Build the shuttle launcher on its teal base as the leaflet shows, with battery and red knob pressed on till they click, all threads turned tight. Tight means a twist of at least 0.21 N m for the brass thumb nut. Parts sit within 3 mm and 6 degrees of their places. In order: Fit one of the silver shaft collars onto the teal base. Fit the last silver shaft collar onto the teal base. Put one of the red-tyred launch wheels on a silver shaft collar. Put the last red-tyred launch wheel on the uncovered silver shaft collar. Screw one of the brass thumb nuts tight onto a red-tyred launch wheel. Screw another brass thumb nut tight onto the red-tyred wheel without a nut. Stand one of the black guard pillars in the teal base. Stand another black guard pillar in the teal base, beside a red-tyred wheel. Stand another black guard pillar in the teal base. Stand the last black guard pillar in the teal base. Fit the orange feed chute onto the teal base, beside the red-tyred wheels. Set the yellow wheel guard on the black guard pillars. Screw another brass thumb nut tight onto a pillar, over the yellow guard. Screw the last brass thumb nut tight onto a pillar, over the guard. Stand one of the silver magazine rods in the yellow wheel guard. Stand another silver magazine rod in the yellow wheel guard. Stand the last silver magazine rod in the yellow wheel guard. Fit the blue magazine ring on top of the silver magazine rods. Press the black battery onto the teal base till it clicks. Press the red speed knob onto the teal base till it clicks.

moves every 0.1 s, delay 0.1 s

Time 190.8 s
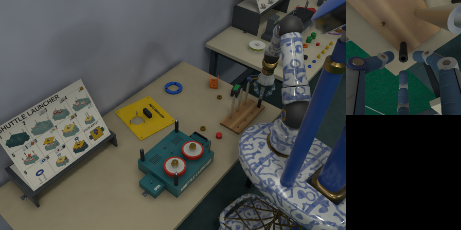C545 R622797589500600500537500593036t500474646i522513647m478513646e616669540

R500513499t500504500i496498500m504498500
R500509500t500504500i496498500m504498500
R500504500t500504500i496498500m504498500
Rt500504500i496497500m504498500
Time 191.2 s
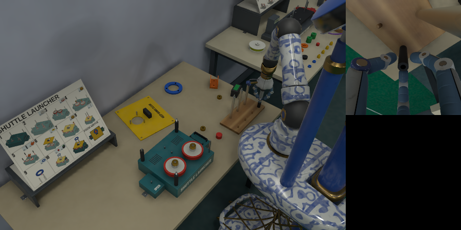C545 R622803589500600500537500593026t500479646i518511647m482511646e616673543

Rt500504500i496497500m504498500
Rt500504500i496497500m504497500
Rt500504500i495498500m504497500
Rt500504500i495498500m504497500
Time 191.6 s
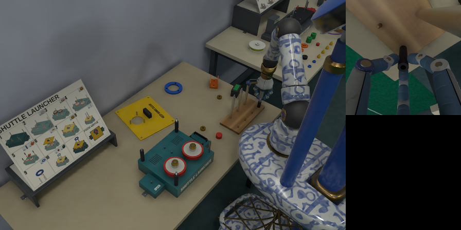C545 R622803589500600501537499593016t500484646i514508647m486508646e616673543

Rt500499500i499500500m502499500
Rt500504498i494496496m505497497
Rt500509495i489493492m511494493
Rt500513494i485491491m515492491
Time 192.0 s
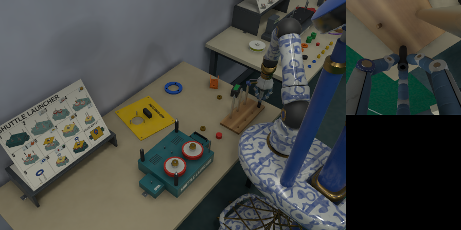C545 R622803589500600501537499593013t500484647i512507647m488507647e616673543

Rm513492492
hold
R500499500i487491492
R500491500
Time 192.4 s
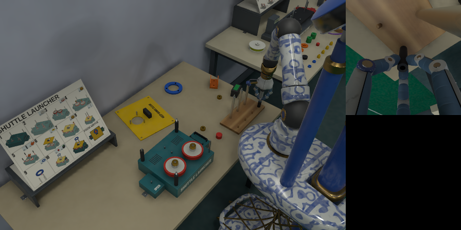C545 R622803589500600501537499593012t500485646i511507646m488507646e616673543

R499480499
R495466494
R490456488499499500500
R484451482
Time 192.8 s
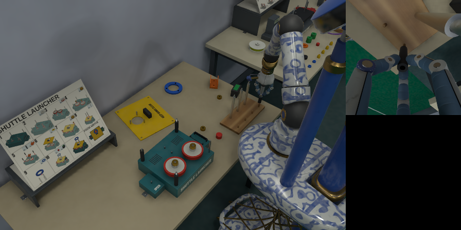C545 R620791587500600501537499593012t500485646i511507646m488507646e615667538

R480449477499499500500
R475452472
R470458468498499500500
R464470463498499500500i488490492
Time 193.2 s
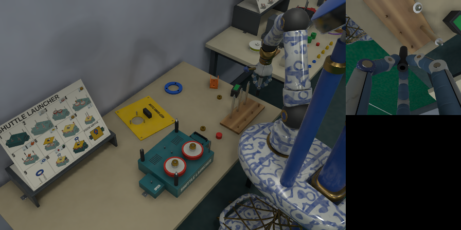C545 R611770576500600501535499594012t500485646i511507646m488507646e611651520

R458481459498498500500
R456491458
R455497457498499500500
R455500457
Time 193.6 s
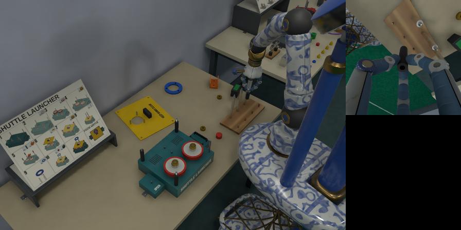C545 R592763558500600500533500594012t500485646i512507646m489507646e607643504

R455500456499499500500
R456500455499498500500
R457500455
R456500455498499500500
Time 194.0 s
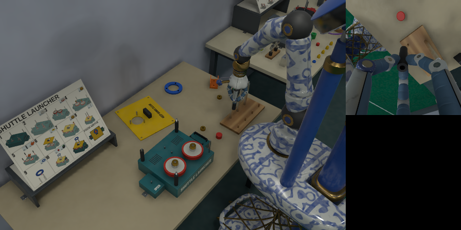C545 R570763537501600499531500595012t500485646i512506646m489507646e603641493

R457500455
R457500454499499501500
R459500454499499501500t500512494i488490493m511491493
R466500455498499500500
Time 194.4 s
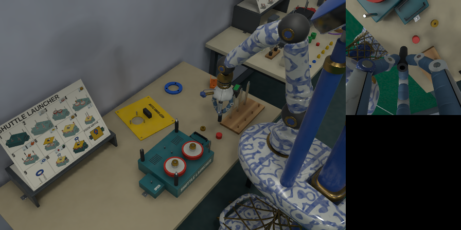C545 R553763519501600499530501595012t500485646i512506646m489507646e599641489

R474500455
R485501460499499501500
R495503468
R499506480
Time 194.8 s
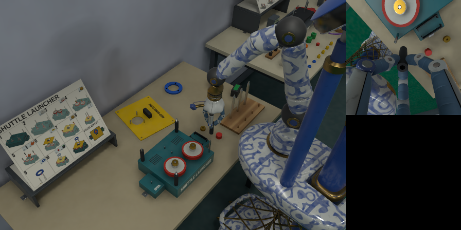C545 R544764499501600498529502596012t500485646i512506646m488506646e595641484

R499508491
R500506497
hold
hold
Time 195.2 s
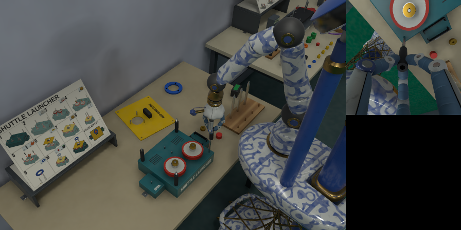C545 R544766497500600497529503596012t500485646i512506646m488506646e594641484

hold
R499501500
R499502500500499501500
R499503500501499502500
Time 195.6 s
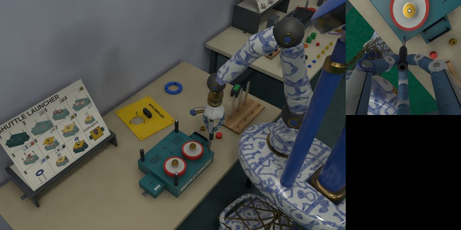C545 R543766497500600497528503596012t500485646i512506646m488506646e594641484

R500504500501500502500
R500504499i489489492
R500505500
R500505500e498502506
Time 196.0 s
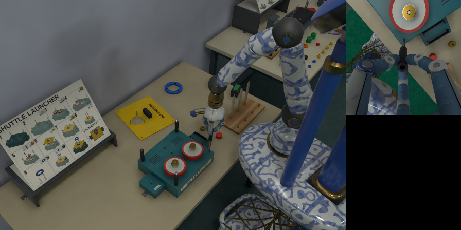C545 R543768497498600498528503596012t500485646i512506646m488506646e593641484

R500505500e498502506
R501505500e497501503
R500504500e496501501
R500503500
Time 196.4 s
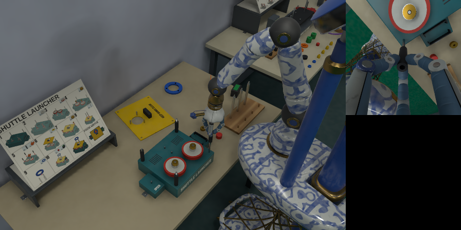C545 R543771497498600498528503596012t500485646i512506646m489506646e591642486

hold
R500500500
hold
hold
